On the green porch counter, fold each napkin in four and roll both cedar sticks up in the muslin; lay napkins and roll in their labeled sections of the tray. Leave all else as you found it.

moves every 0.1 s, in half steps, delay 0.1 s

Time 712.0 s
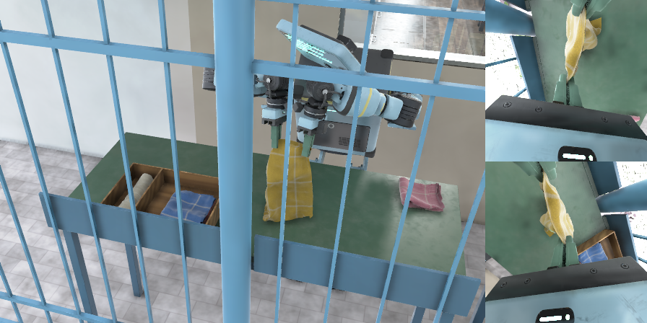C535 R527726594499596470447475419003e475698662 L549724580486597479553526581002e627699608

R526524510503512495500 L518524501503512495500
R530526511503512495500 L520524501503512495500
R530526511503514495500 L522524501503512495500
R532526513503514495500 L522524501503514495500
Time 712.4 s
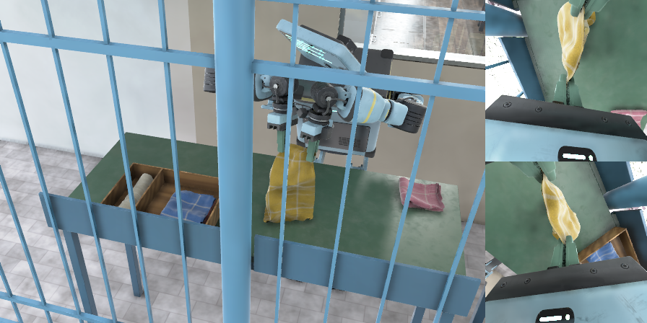C535 R532731596500596473439478424003e476699660 L553729580488598482561522576002e631703605

R532526513503514495500 L523524503503514495500
R532528513503514495500e509498493 L523526503505514495500
R534528513503514495500 L523528503505514495500
R534528513503514495500 L525530502504514497500
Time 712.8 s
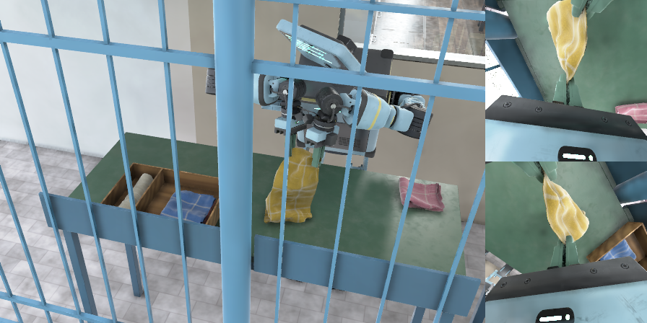C535 R539737599500597475431482430003e478700658 L558735581489598486569517570002e635706602

R534530511505514495500 L525530502504514497500e527514490
R536532511505514495500 L525530502504514497500
R536532513504514497500 L525532504504514497500
R536530513504514497500 L527532504506514497500
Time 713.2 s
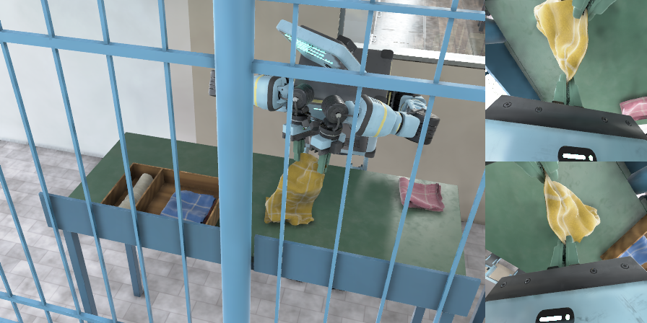C535 R547744601501598478423487437003e481700654 L563741581490599490577514563002e641710600

R538530512503514495500 L527532504505516495500
R538532512503514495500 L525534504503516495500
R538532510506516497500e527500480 L525534504504514497500
R538532510506516497500e525498482 L527534504504514497500
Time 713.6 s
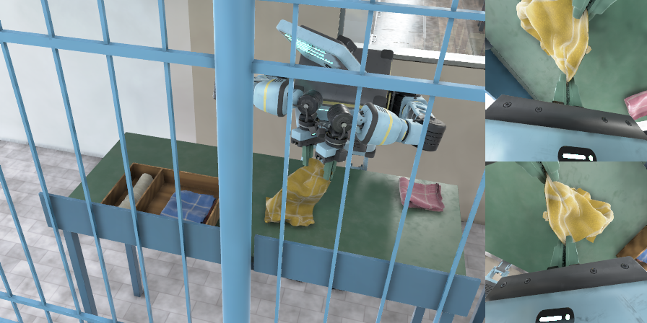C535 R555751604501598481417490446003e486702650 L569748582492600494584510554002e646715598

R538530510503514495500 L527534504503514495500
R538532512503512495500 L525534506505514495500
R536532511504512497500 L525534506506512497500
R534532509504512497500 L527532504504510499500
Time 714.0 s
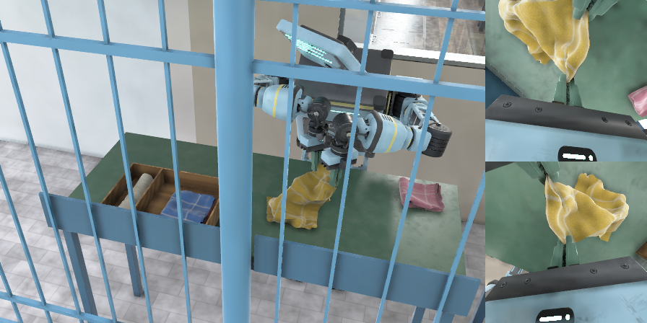C535 R563758607501599484411494455003e491702646 L575756583494600498589506545002e651719597

R534530509504510497500 L527532504504510499500
R534530509504508497500 L525532504504508497500e528512500
R534530509504508499500 L523532506504508497500
R534528509504508499500 L523530506504508499500
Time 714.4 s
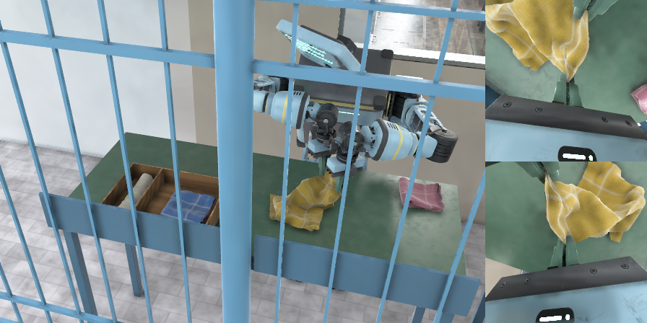C535 R570764609501599487408496462003e497705642 L580763584495600502592504539002e657724596

R531526507504508497500 L523532504504508499500
R530528508504508497500 L523530504502508498500
R528528508502506500500e526504488 L521528507502508498500
R527524506502506500500 L521528507504508499500
